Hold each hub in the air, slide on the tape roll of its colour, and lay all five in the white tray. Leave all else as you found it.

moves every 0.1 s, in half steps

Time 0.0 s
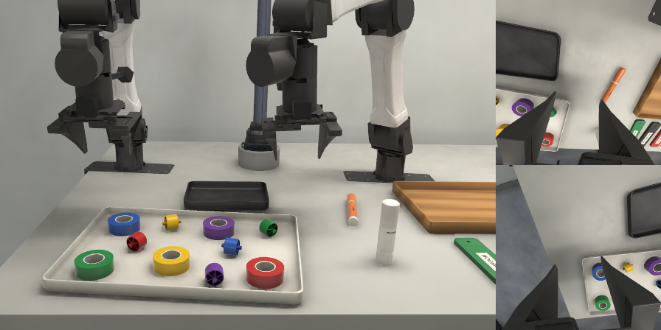C519 R438564446501600498600499492075 L520565451500600501600500493075

R500500500500500500463 L500500500500500500460
R507502493500508500500 L500498498496498504460
R520504484498520498500 L497496494493496511460
R539506468498540498500 L493490489484492522465
R557510452498564496500 L488484479477490534500
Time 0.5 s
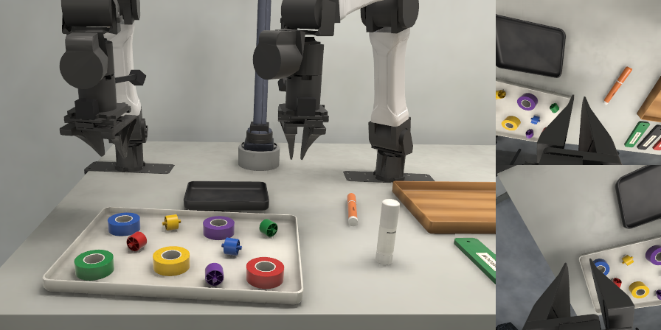C519 R443565442501600497596498473038 L519564449490599494599510497016

R574514440497582494500 L483480474470488543500
R580516437497590494500 L481478470467488548500
R582518435499592492500 L479478470467488550500
R582520435499592492500 L479476468467488550500
R573532444499580494500 L478472466465490550500
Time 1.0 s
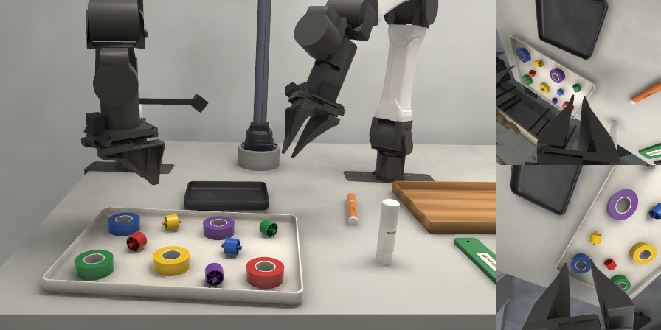C519 R462569427503600493549493413038 L514558441455582464588547498016

R556546462502560496500 L480470466465492550500
R534548476502538496500 L480468466465494550500
R513540491 L478466464465494548500
R504526500 L476464460465496548500
L478462458465500548500
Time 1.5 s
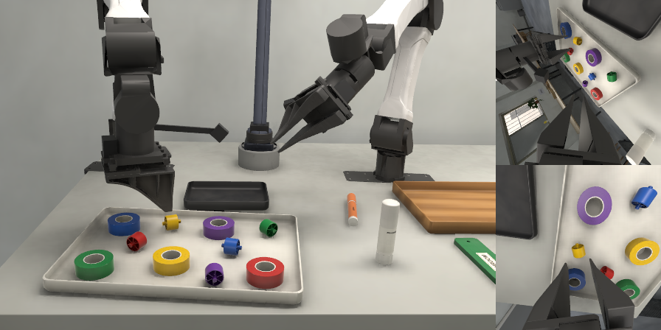C519 R468577423504600493528492404038 L509550432431543442563576483016

L477460456463502548500
L477456456463504546500
L478460460466506542500
L482466466469506535500
L487476475477506527500
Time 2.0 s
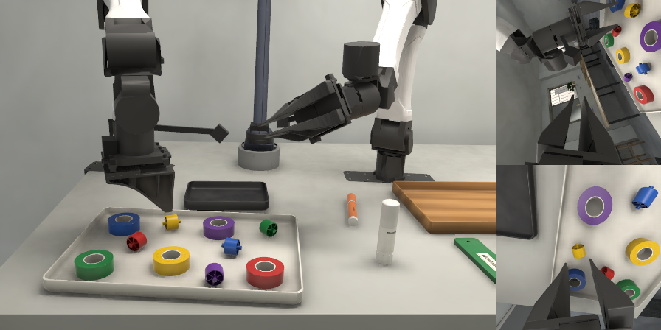C519 R468577423504600493528492404038 L504540421422498438533584456016

L492484485486504518500
L497492492493502509500
hold
hold
L500504500
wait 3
R510510503498498498500
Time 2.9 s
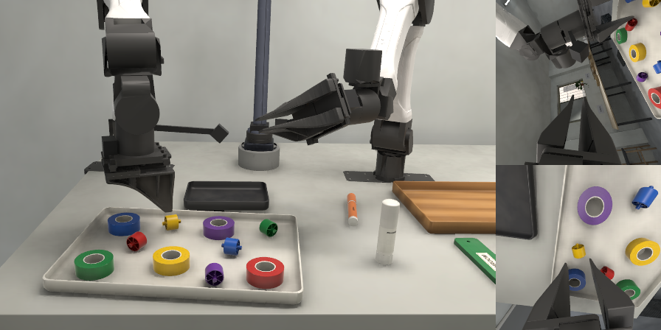C519 R468577423504600493528492404038 L503538420421490439528583451016

R519516504496498498500
R517534504
R510546501498498500500
R504542500
R504530500
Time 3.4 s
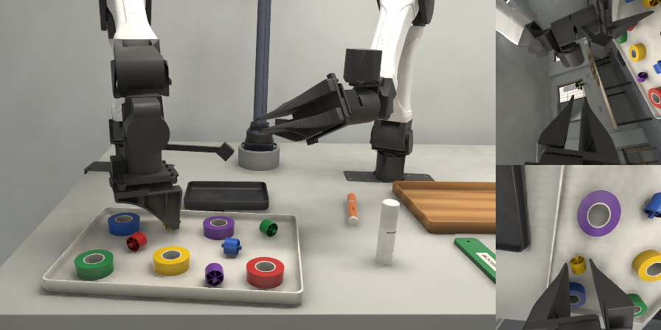C519 R471586423504599491529490405038 L503538420421490439528583451016

R502518502
hold
hold
R500506502502500500480
hold
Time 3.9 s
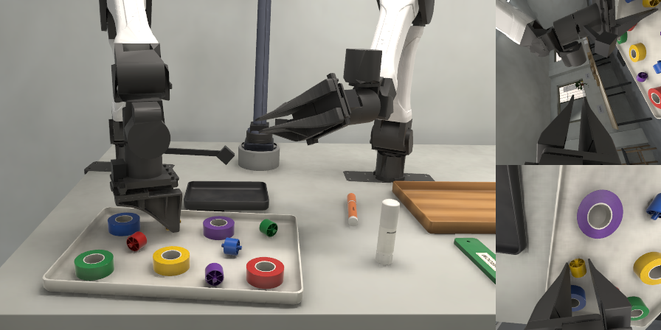C519 R471587423505599491529490405034 L503538420421490439528583451016

hold
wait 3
R502480500500500500490
R502452496498498498500
R505412489489496495500
R512380485481494492500 L498504500
